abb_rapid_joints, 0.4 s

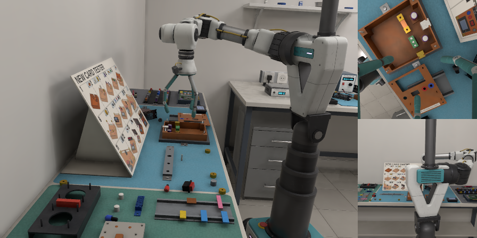R joints 109 45 -103 106 -80 84 -50, 477 -126 74, -3 1 -100, 34 -94 -2, 116, tips 0 -65 199, 55 32 200, -55 32 199. Torso joints 294. Base. Camera 739 961 398, -21 -93 -31, -98 20 6
MoveAbsJ [108.9,44.6,-103.4,106.2,-79.9,84.3,-49.9], vmax, fine, tool0;
g_MoveTo 115.7;
Set_thumb [0.0,-65.0,199.3];
Set_index [55.2,32.2,199.7];
Set_middle [-55.3,32.0,199.4];
Set_torso [293.9];
Set_base [0.0,0.0,0.0];

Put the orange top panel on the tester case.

MoveAbsJ [113.8,53.8,-107.0,114.8,-80.5,84.3,1.5], vmax, fine, tool0;
g_MoveTo 164.0;
Set_thumb [0.0,-89.3,199.4];
Set_index [77.2,45.1,199.9];
Set_middle [-78.1,45.0,199.5];
Set_torso [290.8];
Set_base [-0.1,0.1,0.0];
